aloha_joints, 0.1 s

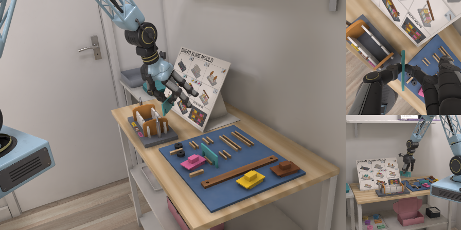R joints 21 23 8 122 -2 17 64, 665 -141 180, 31 -3 -95, 21 -97 10, 0, tips 0 -13 175, 30 102 174, 0 9 177, -30 94 176. Torso joints 495. Camera -215 -858 633, 71 57 -42, 58 -81 -11
[0.362, 0.409, 0.133, 2.128, -0.030, 0.294, 1.123, 0.00, 0.000, -0.013, 0.175, 0.030, 0.102, 0.174, 0.000, 0.009, 0.177, -0.030, 0.094, 0.176, 0.495]

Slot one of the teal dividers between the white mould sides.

[0.211, 0.401, 0.032, 2.128, -0.126, 0.300, 1.432, 0.00, 0.000, 0.010, 0.163, 0.030, 0.108, 0.170, 0.000, -0.028, 0.154, -0.030, 0.094, 0.176, 0.494]
